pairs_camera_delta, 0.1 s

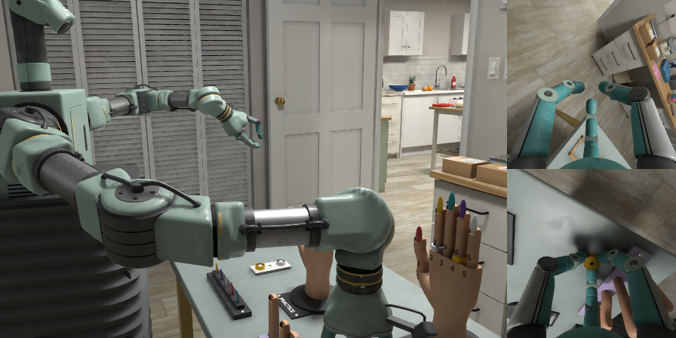R 145 299 606, 3 97 22, -95 10 -29, 20, tips 0 -17 146, 16 10 146, -16 9 146. L 8 -100 1533, 65 52 55, 61 -79 3, 26, tips 0 21 146, 18 -11 147, -18 -11 147. Base. Camera 1201, -3 -98 -21

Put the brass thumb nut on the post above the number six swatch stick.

R: position x=+0 y=-25 z=-6 grip=-15 thumb thumb_x=+0 thumb_y=+9 thumb_z=-4 index index_x=-10 index_y=-7 index_z=-6 middle middle_x=+10 middle_y=-7 middle_z=-6 | L: position x=+0 y=+0 z=+0 grip=+1 index index_x=+0 index_y=+0 index_z=+0 middle middle_x=+1 middle_y=-1 middle_z=+0 | base forward=+0 left=+0 turn_left=+0.0
